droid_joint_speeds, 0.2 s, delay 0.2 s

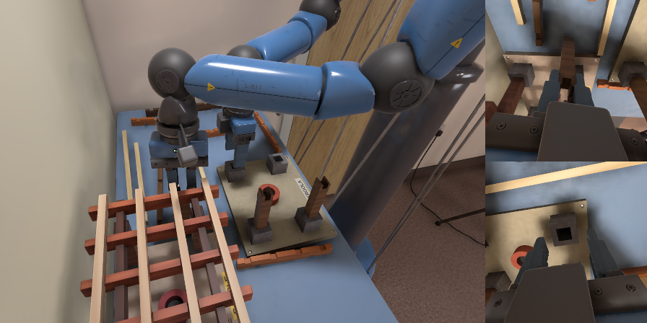R joints -36 -5 94 0 -88 34, 345 -25 849, 2 0 -100, 3 -100 0, 56. L joints -21 12 80 -11 -94 -79, 488 105 886, 3 20 -98, -99 17 0, 21. Torso joints 816. Base. Camera 515 464 1299, -27 -69 -68, -95 30 8

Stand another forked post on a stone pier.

[0.49, -0.07, 0.54, -0.01, -0.48, -1.01, 0.58, -0.17, -0.06, 0.50, 0.00, -0.48, 0.19, 0.89, 0.000, 0.000, 0.000, 0.00]
